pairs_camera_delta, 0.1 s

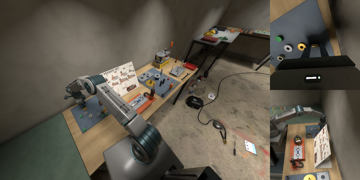R -493 140 876, 0 68 73, -40 -67 62, 32. Base. Camera 765, 0 -68 -73

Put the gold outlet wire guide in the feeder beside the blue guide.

position x=+0 y=+0 z=+0 rotation rx=+0.3 ry=+0.0 rz=+0.0 | base forward=+0 left=+0 turn_left=+0.0
